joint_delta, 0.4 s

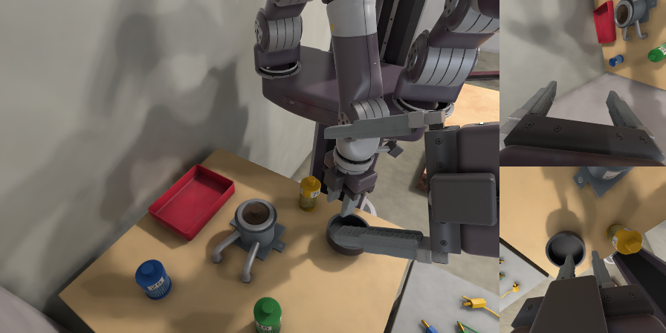R joints -48 34 16 97 0 34 78, 333 119 103, -1 -1 -100, -50 -87 1, 34. L joints 20 32 19 56 -118 -96 128, 549 158 398, 8 -91 -41, 47 40 -78, 94. Torso joints 615. Base. Camera 758 195 625, -57 -42 -71, -54 84 -5

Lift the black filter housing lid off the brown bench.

R500508507499502484498500 B500500500
